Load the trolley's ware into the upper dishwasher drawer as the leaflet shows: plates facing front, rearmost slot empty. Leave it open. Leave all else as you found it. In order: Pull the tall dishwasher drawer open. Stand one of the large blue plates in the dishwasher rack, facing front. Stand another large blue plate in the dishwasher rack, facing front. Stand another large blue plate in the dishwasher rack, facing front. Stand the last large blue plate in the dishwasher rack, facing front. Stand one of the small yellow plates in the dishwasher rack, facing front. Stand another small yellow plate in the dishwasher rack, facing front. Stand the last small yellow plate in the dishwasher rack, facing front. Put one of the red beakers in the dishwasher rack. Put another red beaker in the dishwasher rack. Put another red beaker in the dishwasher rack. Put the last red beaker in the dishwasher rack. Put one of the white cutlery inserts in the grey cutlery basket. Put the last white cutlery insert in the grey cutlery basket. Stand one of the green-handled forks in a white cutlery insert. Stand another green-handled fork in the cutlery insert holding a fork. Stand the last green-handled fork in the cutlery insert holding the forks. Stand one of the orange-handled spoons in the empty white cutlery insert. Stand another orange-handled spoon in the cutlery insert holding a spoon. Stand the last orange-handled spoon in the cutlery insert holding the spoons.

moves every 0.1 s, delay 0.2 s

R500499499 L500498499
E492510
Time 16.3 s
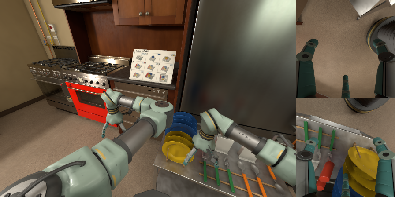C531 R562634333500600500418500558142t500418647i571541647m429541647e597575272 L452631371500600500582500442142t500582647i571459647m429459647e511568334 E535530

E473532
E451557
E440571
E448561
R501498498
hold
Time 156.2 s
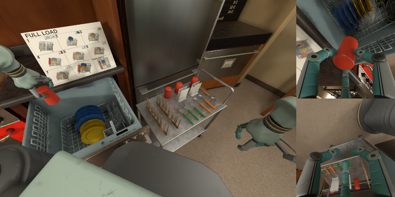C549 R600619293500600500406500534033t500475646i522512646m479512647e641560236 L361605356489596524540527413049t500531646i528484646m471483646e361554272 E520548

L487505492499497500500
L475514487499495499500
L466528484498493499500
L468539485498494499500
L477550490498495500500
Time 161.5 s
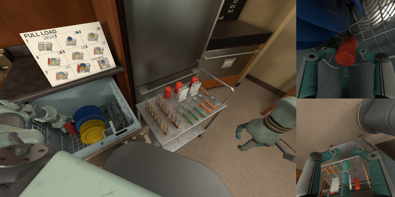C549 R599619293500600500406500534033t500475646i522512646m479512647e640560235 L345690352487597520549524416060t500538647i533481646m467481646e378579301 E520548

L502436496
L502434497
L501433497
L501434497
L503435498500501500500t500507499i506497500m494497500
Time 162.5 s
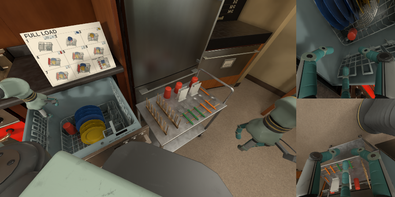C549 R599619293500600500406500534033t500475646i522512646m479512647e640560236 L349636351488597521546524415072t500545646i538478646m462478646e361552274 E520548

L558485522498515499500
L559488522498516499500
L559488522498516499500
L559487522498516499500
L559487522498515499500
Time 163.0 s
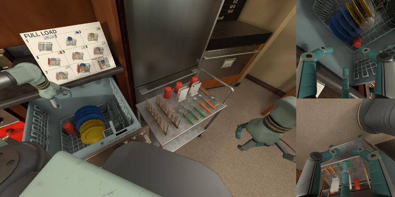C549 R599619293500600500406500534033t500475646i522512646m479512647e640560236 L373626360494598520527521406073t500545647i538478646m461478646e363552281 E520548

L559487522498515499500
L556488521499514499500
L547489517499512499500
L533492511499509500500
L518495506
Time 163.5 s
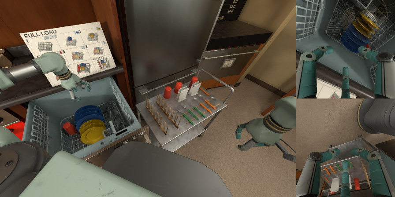C549 R599619293500600500406500534033t500475646i522512646m479512647e640560235 L399621371499598518504518402073t500545647i538478646m461478646e370555296 E520548

L507497501500502500500
hold
hold
L500499499
hold
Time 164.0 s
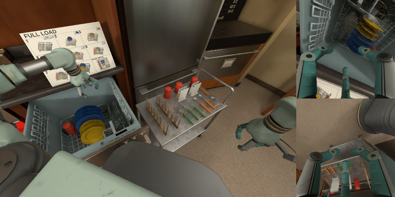C549 R599619293500600500406500534033t500475646i522512646m479512647e640560235 L407620374501599517496517401073t500545647i538478646m461478646e373555302 E520548

hold
L500499500
hold
hold
hold
hold
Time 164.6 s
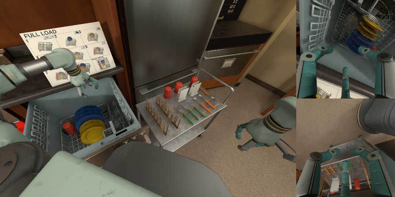C549 R599619293500600500406500534033t500475646i522512646m479512647e640560235 L407620374501599517496517401073t500545647i538478646m461478646e373555302 E520548

B503497494
B511490481
B520481465
B528472450
B534464437
B539459428
B541457424
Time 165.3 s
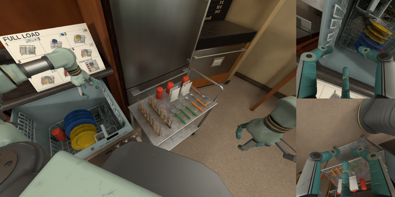C548 R601619294500600500406500534033t500475646i522512646m479512647e642560236 L409620375502599517497517402073t500545647i538478646m461478646e376556304 E520548

B541457424
B539458427
B536463434
B530469444
B523477457
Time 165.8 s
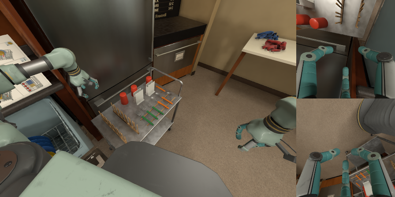C549 R599619292500600500406500534033t500475646i522512646m479512647e640560234 L407620374501599517496517401073t500545647i538478646m461478646e373555301 E520548

B514486473
hold
hold
hold
hold
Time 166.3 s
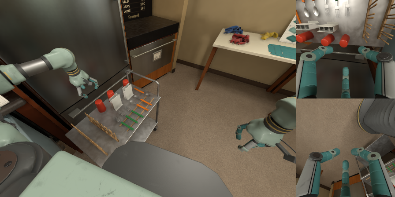C549 R598619292499600500406499534033t500475646i522512646m479512647e638560234 L406619373500599517496517401073t500545647i538478646m461478646e371555301 E520548

hold
hold
hold
hold
R499498498
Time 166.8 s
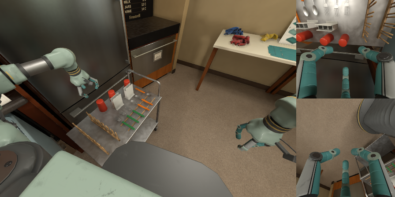C549 R599619293500600500406500534033t500475646i522512646m479512647e640560235 L407620374501599517496517401073t500545647i538478646m461478646e373555302 E520548

hold
hold
hold
L499508511
L497518523500501500500
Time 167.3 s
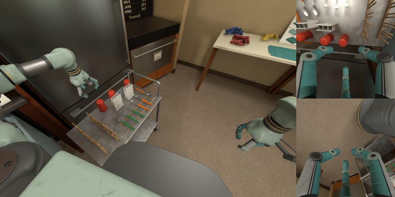C549 R599619293500600500406500534033t500475646i522512646m479512647e640560235 L407620374501599517497517402073t500545647i538478646m461478646e373555302 E520548

L496533533
L496544533
L497553525
L498555515
L499548505
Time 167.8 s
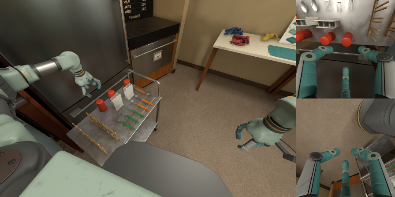C549 R599619293500600500406500534033t500475646i522512646m479512647e640560235 L406630384501599516496516401073t500545647i538478646m461478646e379559310 E520548

L499537500
L500521498
L500509499501501500500
hold
hold
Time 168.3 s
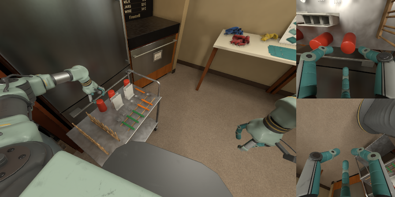C549 R599619293500600500406500534033t500475646i522512646m479512647e640560235 L405650388501599516496516401073t500545647i538478646m461478646e385568314 E520548

hold
hold
hold
L500497498
hold
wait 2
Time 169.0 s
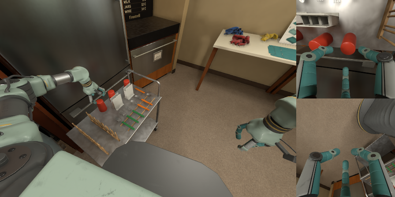C549 R599619293500600500406500534033t500475646i522512646m479512647e640560235 L405651388501599517495517402073t500545647i538478646m461478646e385568314 E520548

L501510499
L501522499t500497500i498501500m502501500
L501532499t500496500i495503500m505503500
L500531499t500498500i498501500m502501500
L500526499t500495499i494504499m506504499
L499520499t500500499i501499500m499500500
